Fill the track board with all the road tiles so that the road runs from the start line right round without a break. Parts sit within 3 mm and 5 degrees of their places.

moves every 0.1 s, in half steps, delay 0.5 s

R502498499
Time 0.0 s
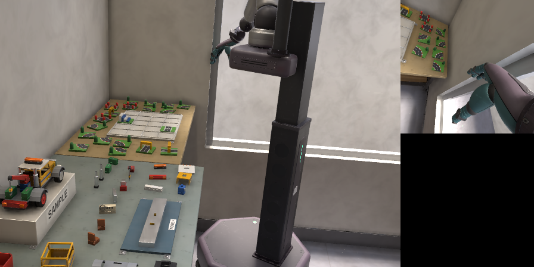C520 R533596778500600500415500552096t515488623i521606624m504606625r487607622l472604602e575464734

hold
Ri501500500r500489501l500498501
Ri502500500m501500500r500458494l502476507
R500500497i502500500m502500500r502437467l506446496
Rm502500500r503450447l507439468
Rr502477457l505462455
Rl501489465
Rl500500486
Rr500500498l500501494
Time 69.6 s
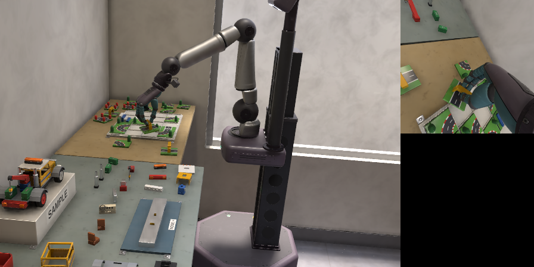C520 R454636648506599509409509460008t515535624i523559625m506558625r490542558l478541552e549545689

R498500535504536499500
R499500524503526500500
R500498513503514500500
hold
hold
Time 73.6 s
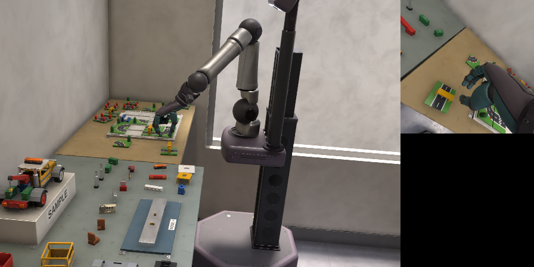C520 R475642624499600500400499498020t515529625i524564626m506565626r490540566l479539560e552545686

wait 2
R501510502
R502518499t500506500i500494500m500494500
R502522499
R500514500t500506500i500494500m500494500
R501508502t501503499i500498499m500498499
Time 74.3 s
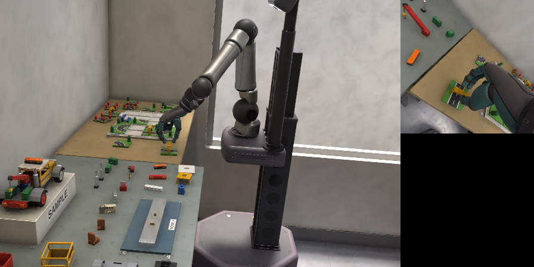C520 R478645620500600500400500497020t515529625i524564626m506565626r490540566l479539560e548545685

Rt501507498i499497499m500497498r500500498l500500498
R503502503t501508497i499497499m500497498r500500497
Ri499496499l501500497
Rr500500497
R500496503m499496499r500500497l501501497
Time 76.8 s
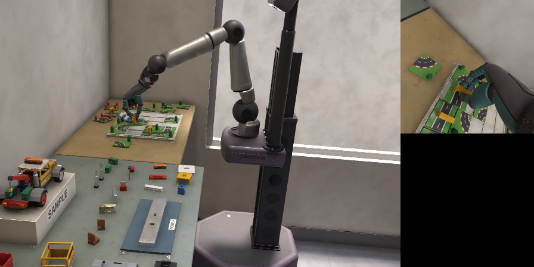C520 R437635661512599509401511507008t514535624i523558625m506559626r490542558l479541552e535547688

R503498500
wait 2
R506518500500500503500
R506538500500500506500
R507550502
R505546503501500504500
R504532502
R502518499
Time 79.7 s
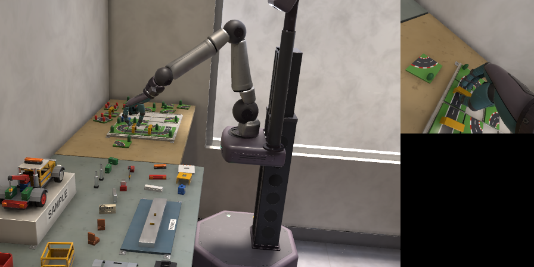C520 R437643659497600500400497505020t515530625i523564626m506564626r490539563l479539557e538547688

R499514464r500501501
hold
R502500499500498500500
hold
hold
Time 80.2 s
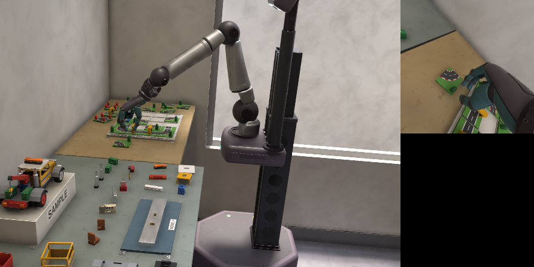C520 R436644640500600500402500481020t515530625i523564626m506564626r491540565l479539559e530549688

R501512502
R503526500
R504534502
R504532502t500506500i500495500m500494500
R503522503
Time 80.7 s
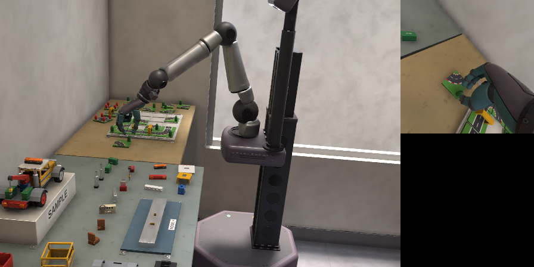C520 R436645638500600500402500478020t515530625i523564626m506564626r491540566l479539559e528550687

R501512502i500494500m500494500
Rt500502499i500498499m500498499
Rt500505498i500498499m500498498r499500498l500501499
R501500502m500498499r499500497l501501498
Rl501500497
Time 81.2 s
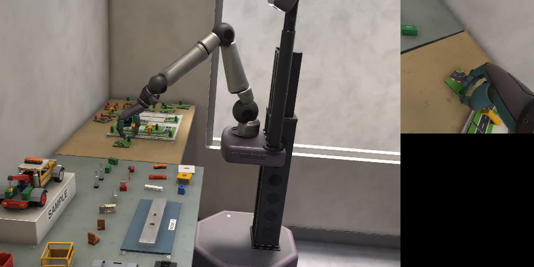C520 R436651638500600500402500479012t515533625i524561626m506560626r491540566l479539559e526551686

Ri500498500r500500497l500500498
Rm500497499r500501498l500501498
Rr500501498e492502515
Re485506528
Re479508541
Re478512545
Re476514549
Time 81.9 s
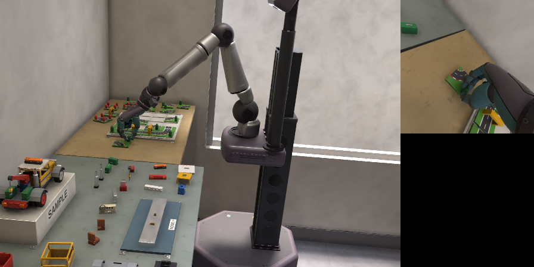C520 R436652638500600500402500479008t515536624i524558625m506559625r490540562l479539556e525551685

Re473518552
Re470520554
Re467524557
Re464530559
Re462536563
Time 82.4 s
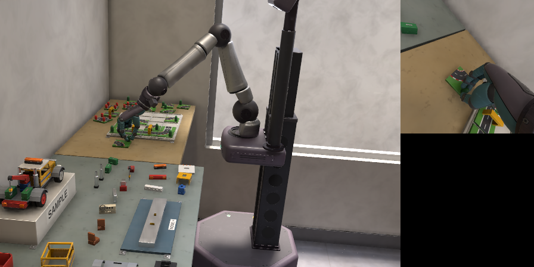C520 R436652638500600500402500479007t515535624i524557625m506558625r490541561l479540555e521553693

Re457544567
Re453552568
Re450560568
R501496502e450566565
R501482502e467548548
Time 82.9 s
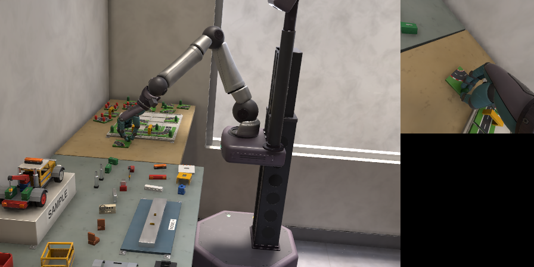C520 R436652638500600500402500479007t515536624i524557625m506558625r490541561l479540555e514558706

R503462503e493520529
R510438512e522490520
R522420526e546476524
R538422552502500499500e567472540
R556438576503500497500e584476557
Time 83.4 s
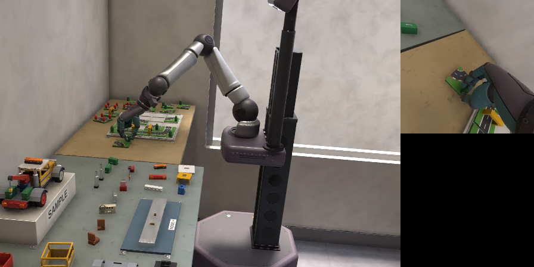C520 R436652638500600500402500479007t515535624i524557625m506558625r490541561l479540555e504570720

R568462594505500496500e593484568
R575482602505500496500i499498499r500500499l500500499e597494573
R574494605503500495500i499497499e597506575
R574500605503500495500e597518578
R576500606505500493500r500501499l501500499e595528579
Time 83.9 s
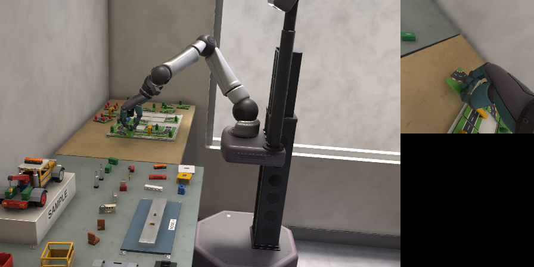C520 R440638644500600500402500479007t515536624i524557625m506559625r490541561l479540555e515566727

R577500605e597540578
R576500603505500496500e600548576
R576500603505502496500e602558571
R575500602505502493500
R571500597
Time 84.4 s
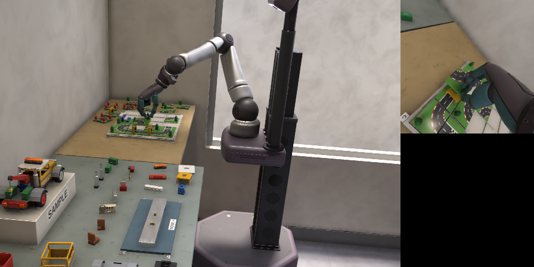C520 R456635666503600503402504479007t515535624i523557625m506558625r490541560l478540554e537568744

R558500579503500495500
R543500558
R523500530
Rt500503500i500499500
R503500503
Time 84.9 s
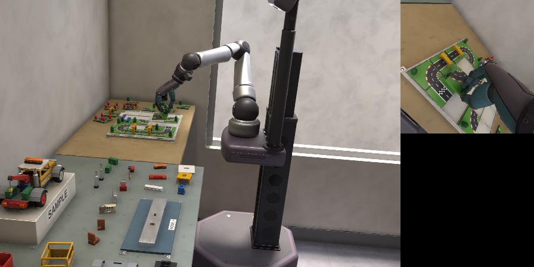C520 R472635688506600506402508480007t515535624i523557625m506558625r490542559l479540554e559580759

R500500500502500499500r500500501l500500501
hold
hold
hold
hold
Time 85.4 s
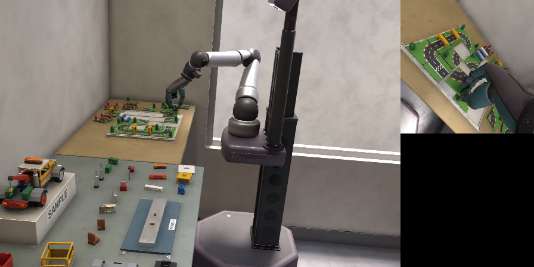C520 R479635698508599507402509480008t515535624i524557625m506558625r490542559l479540554e568586762

hold
R500500497
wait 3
R500522500499502496500
R501544502498506491500
R501558502
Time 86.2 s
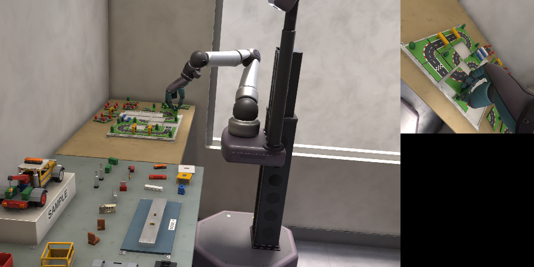C520 R479635698509599508403510480008t515535625i524557625m506558625r490542560l478540555e567585762

R503554500e491508505
R503540500e495510507
R500526500e494508505
R493512495e490498501
R492508491498500501500e491498502
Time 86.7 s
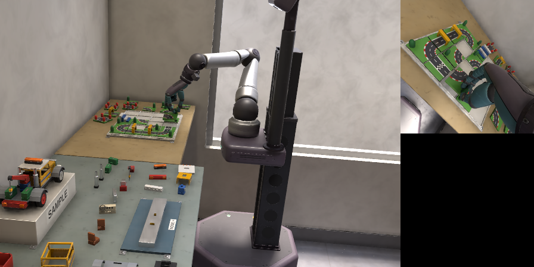C520 R479641698512599507403513482007t515535625i524557625m506558625r490542560l478540555e566584761

R499512496491500508500e516518510
R507518505484500516500t501503499m500499499e545542520
R509516508486500514500t501502499i500501500m500501500e545544520
Rt500500499i500502500m500502500
Rt500497500i500504500m500504500
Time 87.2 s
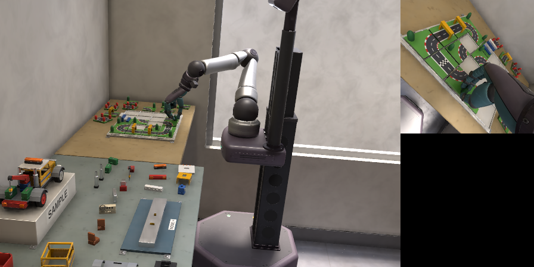C520 R479647698513599506402513482008t515535625i524557625m506558625r490542560l478540555e564585762

Rt500495500i500506500m500505500
Ri500506500m500505500r500500502l500500502
R502498499l500498503
Rm500501500
R502496499r500500502l501499503
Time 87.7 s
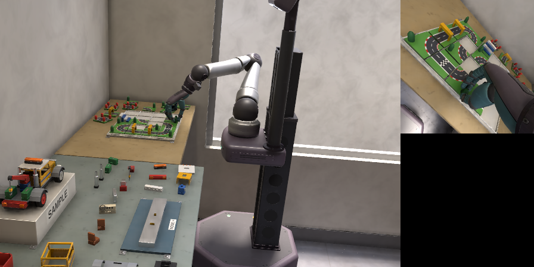C520 R479650698505600499402505482011t515533624i524558625m506560625r490542560l478540555e570591765

R500482500
R500466503r500500502
R496460514
R491466533501500502500r500499501
R483480567500498503500
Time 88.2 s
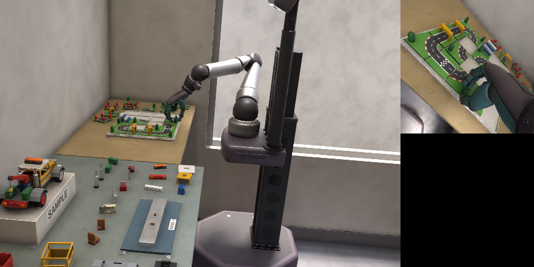C520 R480649698505600499402505482020t515529624i524564625m506565625r490542563l478539558e570591765

R476490596500498503500r500499501e531558521
R471498615500496503500e531568524
R468500623e522562520
R468500626501496504500e518556516
R468500626e510552515
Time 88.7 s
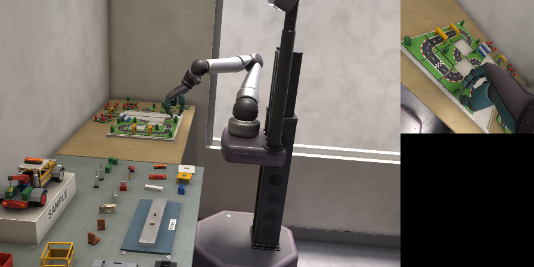C520 R478643703505600500402504481020t515529624i524564625m506565625r490541565l479539559e573593765

R469498628501498504500e503548513
R468500626503498503500e493544514
R468500623503496503500e486536512
R470502617e483532511
R477508595501498502500e482530510
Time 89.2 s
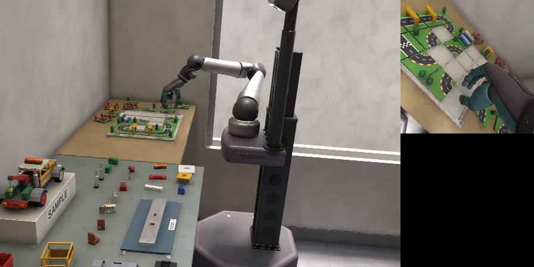C520 R471643730502600499402502479020t515529624i524564625m506565625r490540566l479539559e578607770

R483516567e488524507
R490514535501500502500
R496508514
hold
hold
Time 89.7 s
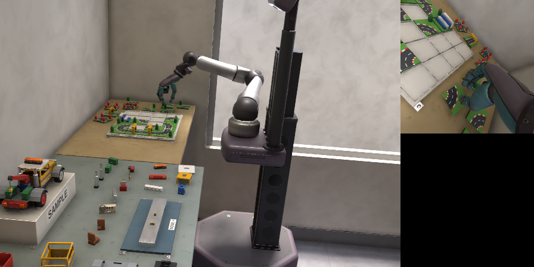C520 R465643756501600500403500477020t515529624i524564625m506565625r490540566l479539559e575615772

hold
hold
hold
hold
R502496496
hold
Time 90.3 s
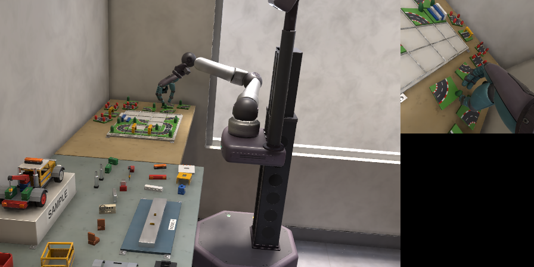C520 R463645761500600500403500477020t515529624i524564625m506565625r490540566l479539559e574617773

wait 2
R500514497
R500528497500498500500
R500536497
R502532499t500505500i500496500m500495500
R502522499
R502514499t500505500i500496500m500495500
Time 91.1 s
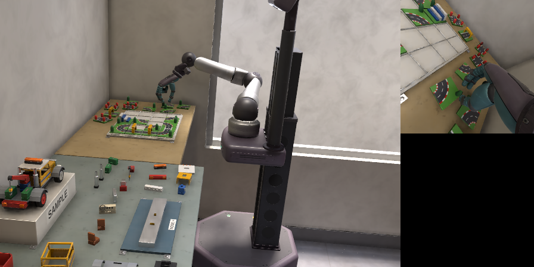C520 R463645761500600500403500477020t515529624i524564625m506565625r490540566l479539559e575617773

Rt500505500i500496500m500496500
Rt500502500i500499500m500499500
Rt500504498i500499499m500498499r500500498l500500498
Rr500500497
Rt500505499i500498500m500497499l500500497
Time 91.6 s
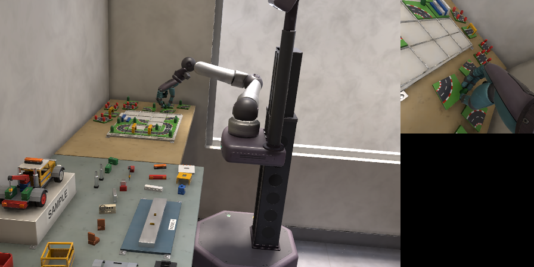C520 R463652761500600500403500476012t515533624i524560625m506560625r490540566l479539559e575620773

R500496497r500500497l500501498
R500480497500502500500r500501498
R503460495500504500500m500497499l500501498e500482497
R507438489500514500500r500501499e504460492
R512426480503522500500e511442485
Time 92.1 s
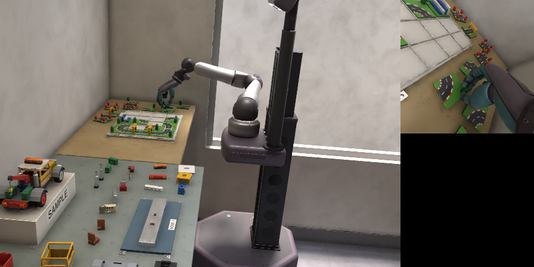C520 R463652761500600500403500476008t515535624i524559625m507559625r490540563l479539557e576620773

R517432473504534499500e522430479
R519452466504538499500i499498499
R520474465503542500500
R520490465503544500500
R521498466504544499500r500500499
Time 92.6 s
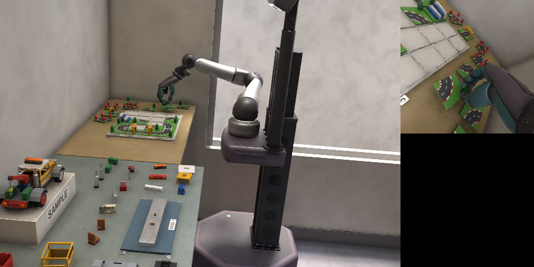C520 R464643760500600500402500483008t515536624i524558625m507559625r490542561l478540555e576614772

R520500465504544499500e516432466
R521500466504544499500e509432464
R520500465504544499500e503430461
R520498465504544499500e498430457
R520498465504544499500e491430455
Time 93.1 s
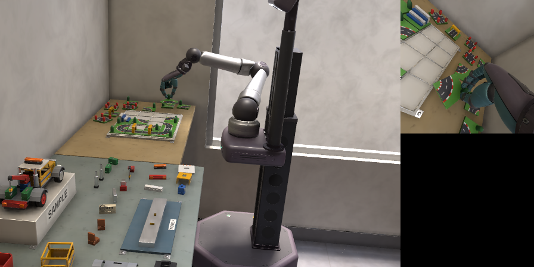C520 R468637752501600503401501514007t515536625i523558625m507558625r490542560l478540555e582598765

R520498465504544499500e485436458
R520500465504544499500e477448470
R520500465504544499500e469464482
R520498468503544500500e466462479
R520498468504544499500e465454467
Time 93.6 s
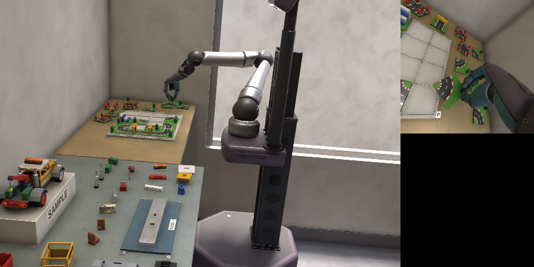C520 R473637745503600506411500545007t515536625i523558625m507558625r490541560l478540554e582583757

R521498466504544499500e463444456
R520500465504544499500e462444451
R520500468504542499500e463448453
R515500474503534500500
R511500483502524499500
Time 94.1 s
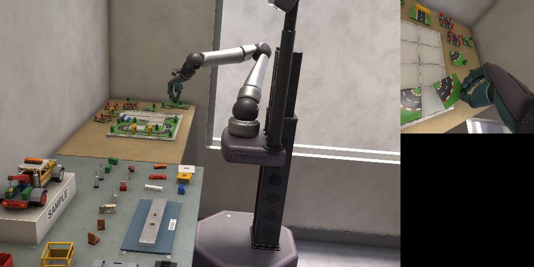C520 R477637738506600507431499572007t515536625i523558625m507558625r490541560l478540554e577573750

R505498491
hold
hold
R501500502500500500500
hold
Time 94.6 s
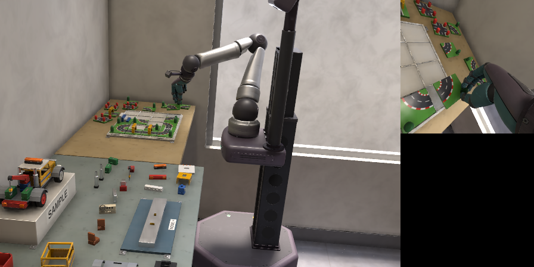C520 R481637732508599508454497589007t515536625i523558625m507558625r490541560l478540554e569563741

R503504500
R503518500500498500500
R504534502502494499500
R503544503
R503542503
R501532502
R499522498
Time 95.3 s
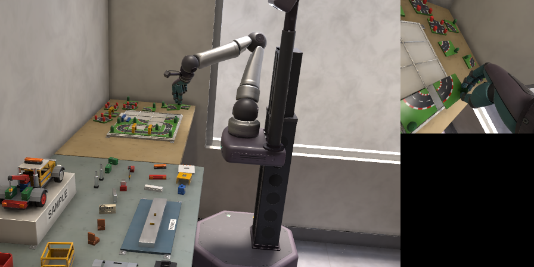C520 R481637732509599508456497590007t515536625i523558625m507558625r490541560l478540554e569563740

R495512494
R492508491498500501500
R499512498492500509500
R507518505484500516500t500503499i500499500
R508516506486500514500t500501500m500499500
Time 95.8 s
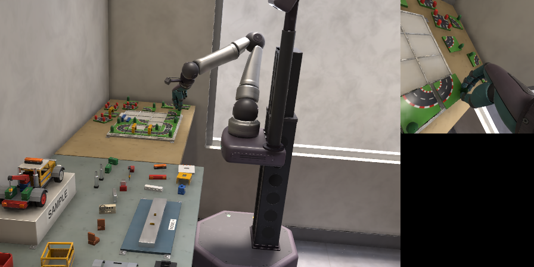C520 R482646732509599509453497588007t515536625i523558625m507558625r490541560l478540554e566562741

R505508503492500509500t501499500i500501500m500501500
Rt500497500i500504500m500503500
R502498499t500495500i500506500m500505500
Rt500494500i500506500m500505500r500500502l500500502
Rt500496500i500503500m500503500r500499504
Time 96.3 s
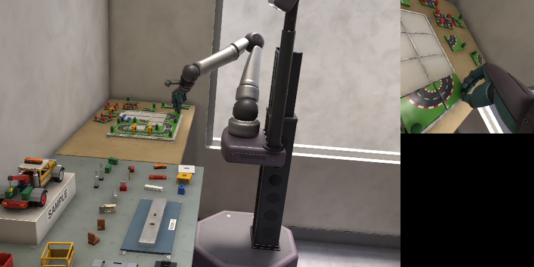C520 R481649732504600503453499589008t515536624i523558625m507559625r490541560l478540554e569565744

Rr500499505l500500503
Rr500499503
Rr500500502l500500502
R501500502
hold
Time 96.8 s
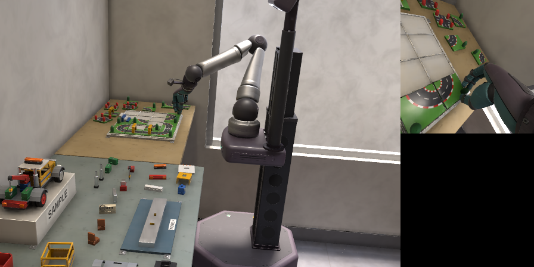C520 R482649732501600501453499588019t515530625i523564625m507564626r490541561l478540555e570566744

Rl501499501
hold
R500500500
hold
hold
R500482500e508504504
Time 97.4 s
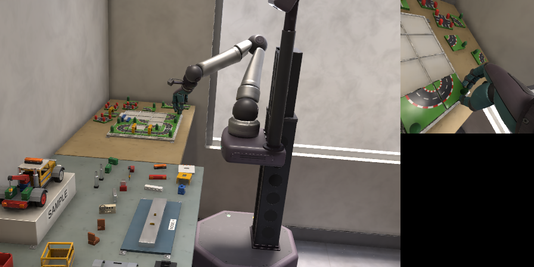C520 R482649732501600501453499589020t515529625i523564625m507565626r491541565l479539559e571566744

R501464502e515506503
R502454514501502502500
R501458533504508502500
R501472567508514504500
R500486594512520505500
R501496614515524506500e509498495
R501498622516526507500e502500499
R500500625516528507500e494500502
